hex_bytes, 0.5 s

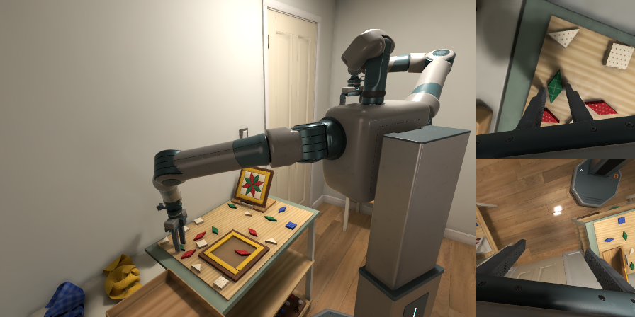R 630 231 1313, 0 100 0, -92 0 -39, 128. L -324 733 918, 0 100 0, 25 0 97, 42. Base. Camera 763, -2 32 95, 100 6 0

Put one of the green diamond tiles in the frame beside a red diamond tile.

8008008008008008000008078057E78047F9802D86800800800
